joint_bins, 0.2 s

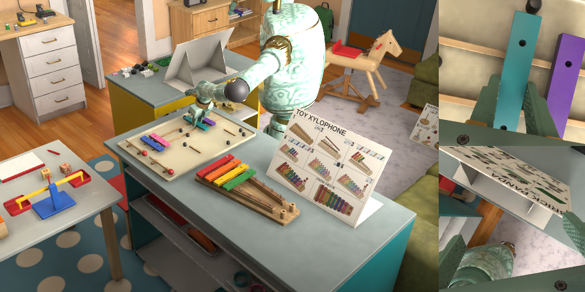R joints 58 126 -19 138 -86 86 -174, 327 -363 382, 41 -2 -91, -2 -100 1, 110. L joints 88 63 -109 121 -137 59 11, 449 254 26, 25 -23 -94, -67 -74 0, 27. Torso joints 287. Base. Camera 196 2119 1127, 6 -83 -55, -100 -8 0

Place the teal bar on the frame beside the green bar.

128 128 128 128 128 128 128 255 129 128 128 129 128 130 128 0 128 128 128 128
